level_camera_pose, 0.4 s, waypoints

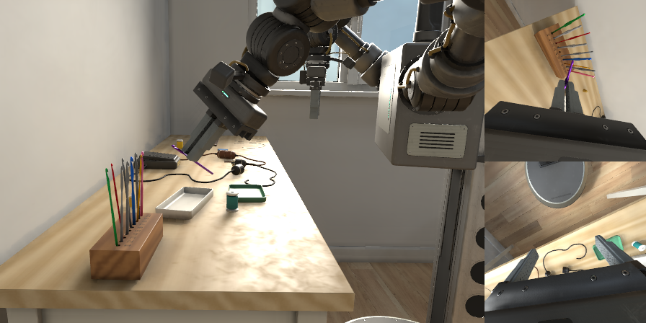R 201 72 1050, 0 100 0, -22 0 -98, 110. L -76 105 598, -61 79 11, -61 -55 58, 5. Camera 1056, 0 20 98, 100 -2 0
R550518512500600500478500402110 L481526399439579511439445558005

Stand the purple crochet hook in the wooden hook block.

R550518513 L472523398425566494459460582000
